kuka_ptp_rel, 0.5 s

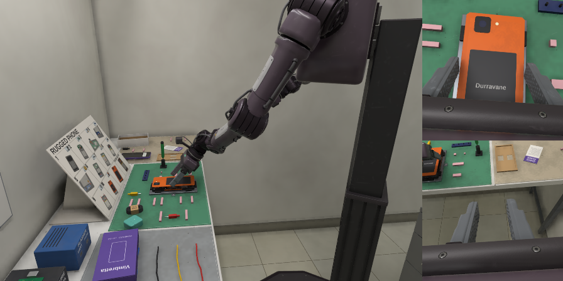R joints 35 97 -95 122 20 6 -121, 396 -294 262, 70 48 -53, 57 -82 1, 34. L joints 25 11 -65 57 27 -60 -107, 565 146 45, 54 37 -76, 57 -82 0, 81. Torso joints 935. Base. Camera -52 934 562, 46 -82 -34, -87 -49 0

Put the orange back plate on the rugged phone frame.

L: PTP_REL {A1 0.10, A2 -1.01, A3 0.06, A4 -2.62, A5 -0.60, A6 1.63, A7 0.86}
L: GRIP(79.4)
